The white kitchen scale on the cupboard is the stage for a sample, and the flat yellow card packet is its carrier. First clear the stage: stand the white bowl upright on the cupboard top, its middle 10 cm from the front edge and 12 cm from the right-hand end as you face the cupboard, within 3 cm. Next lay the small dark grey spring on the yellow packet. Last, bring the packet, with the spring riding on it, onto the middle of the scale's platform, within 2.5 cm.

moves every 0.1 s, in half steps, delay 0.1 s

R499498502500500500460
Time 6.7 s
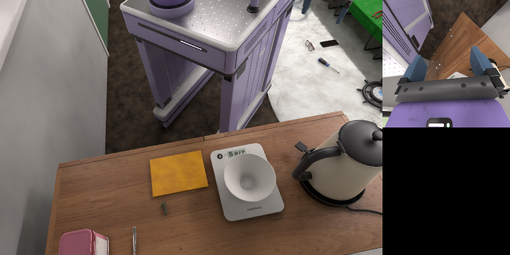C557 R592617426501600500583499444094e518496448

R491500493498500499460
R478504481497500497460
R459508461496500493480
R442510442495500490500
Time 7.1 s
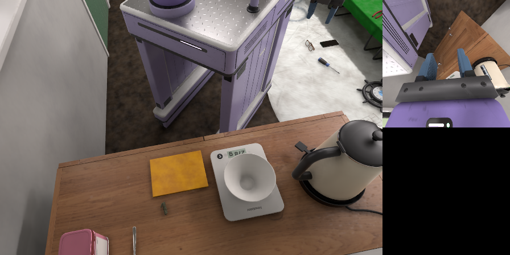C557 R588618423502600498583497444044e517496448

R431512430493500490500
R425514426491500489500
R427516429491500487500
R427514427491500487500
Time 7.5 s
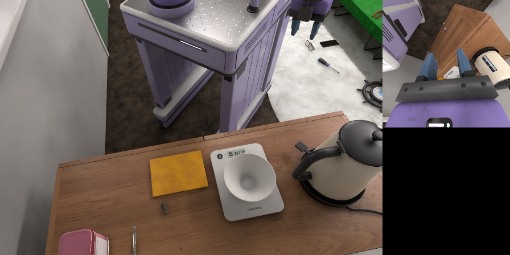C557 R572621405512599492582486444044e506493442

R425514426491500489500
R427514429493500490500
R427514427493500488500
R427514427491500487500
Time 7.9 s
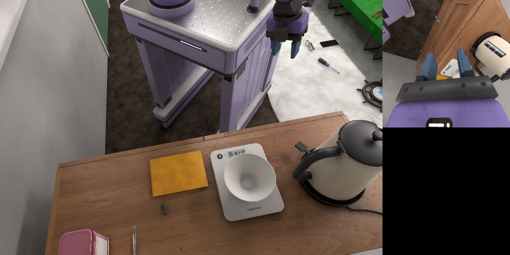C557 R556625389521597487580475446044e495494434

R429514428491500489500
R427514427491500489500
R425514426491500487500
R427514429493500488500
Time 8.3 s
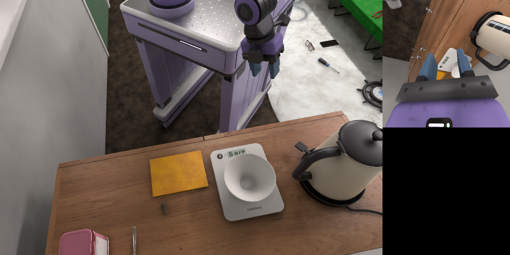C557 R542628374528594481578466447044e484497427

R427512427493500490500
R429512428491502489500
R429514428491502487500
R429514430491500487500e389550460
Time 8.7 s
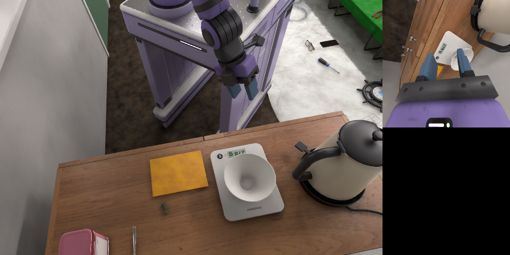C557 R524632356537589475574455449044e460505414

R425514426491500487500
R427512427491500487500
R434518427491500489500
R441530423491500489500
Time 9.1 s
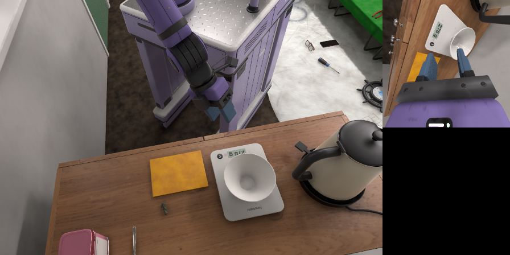C557 R508635339545584470570446453044e437518407

R467546428495500490500
R495564438496500493500
R517564455
R524548474
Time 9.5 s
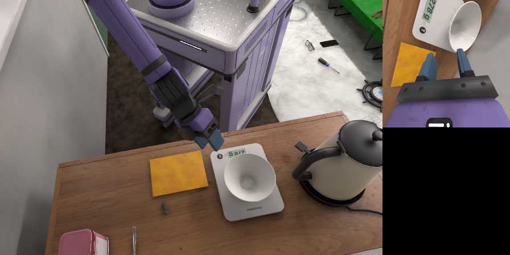C557 R505648326549581467567441455044e429536398

R517526490
R509510498
hold
hold
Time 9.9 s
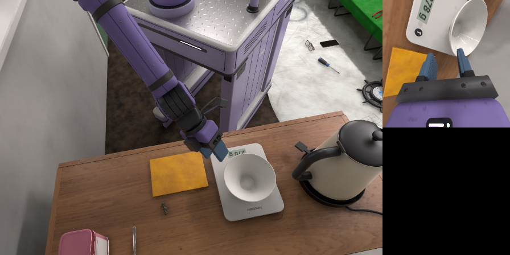C557 R507651324549580467567441455044e432539395

hold
hold
R501496502
R503494505
hold
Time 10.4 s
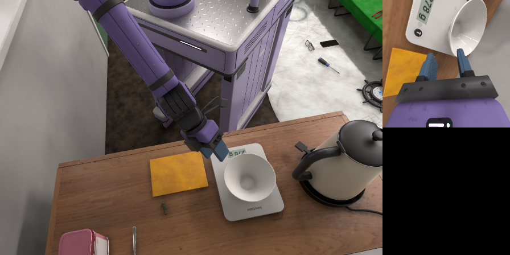C557 R507651324549581467567441455044e432539395

hold
R502500501
R508508494
R517520486
R524530482498502499500
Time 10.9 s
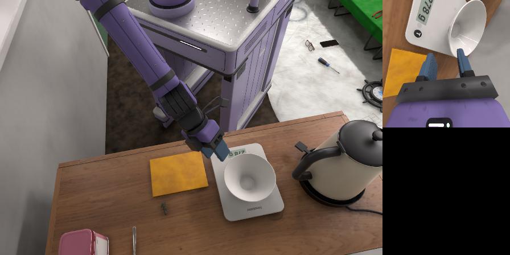C557 R509652323549580467567441455044e434540394

R528538483
R527538485
R525540484
R521534485
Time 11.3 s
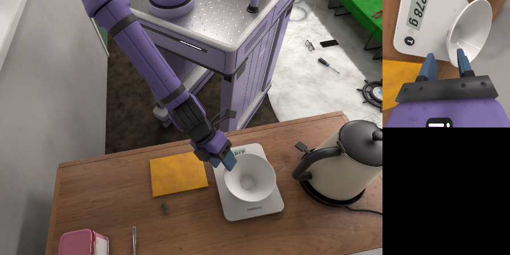C557 R514661319549580466566440455044e440548388

R517524490
R509510496
R504502501
hold
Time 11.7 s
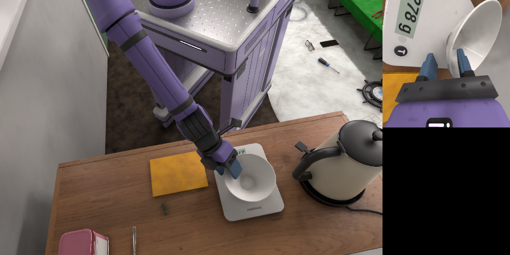C557 R517665317549580466566440455044e442551387

R499498502
R499498502500500500460
R499498502500500500460
R501498502500500500466
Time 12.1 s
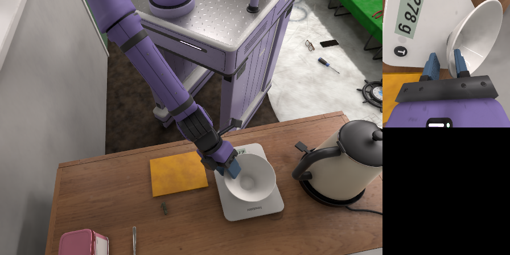C557 R517665317549580466566440455015e442551387

hold
R499502504
hold
hold
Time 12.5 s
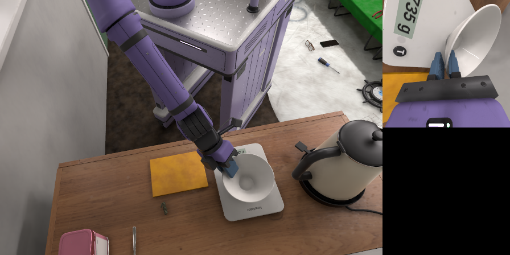C557 R517665317550580465566439455013e442551387

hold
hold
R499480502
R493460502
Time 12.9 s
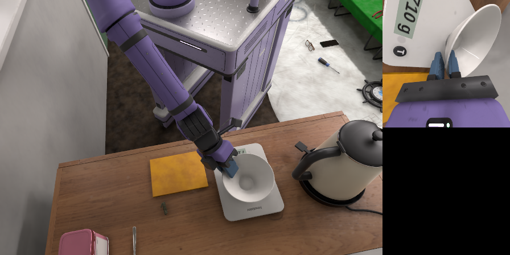C557 R517664317549580466566440455013e442550387

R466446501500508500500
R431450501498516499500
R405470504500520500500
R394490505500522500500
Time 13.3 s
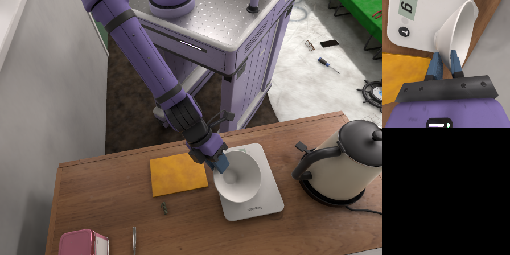C557 R504655317545580461562441448020e436541393

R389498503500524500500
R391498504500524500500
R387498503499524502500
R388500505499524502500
